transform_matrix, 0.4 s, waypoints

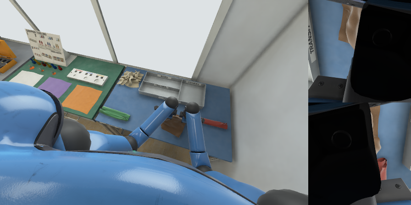R 461 -91 114, 11 0 -99, 99 0 11, 4. L 462 22 115, 11 0 -99, -99 -1 -11, 4. Base. Camera 95 20 896, 49 15 -86, 29 -96 0
right matrix: -0.001 0.994 0.109 0.461 1.000 0.001 0.001 -0.091 0.001 0.109 -0.994 0.114; gripper: 0.004
left matrix: 0.005 -0.994 0.109 0.462 -1.000 -0.005 -0.002 0.022 0.003 -0.109 -0.994 0.115; gripper: 0.004
base: 0.000 0.000 0.000

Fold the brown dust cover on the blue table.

right matrix: -0.001 0.976 0.217 0.461 1.000 0.002 -0.005 -0.091 -0.006 0.217 -0.976 0.150; gripper: 0.002
left matrix: 0.004 -0.975 0.222 0.462 -1.000 -0.004 -0.003 0.022 0.003 -0.222 -0.975 0.151; gripper: 0.000
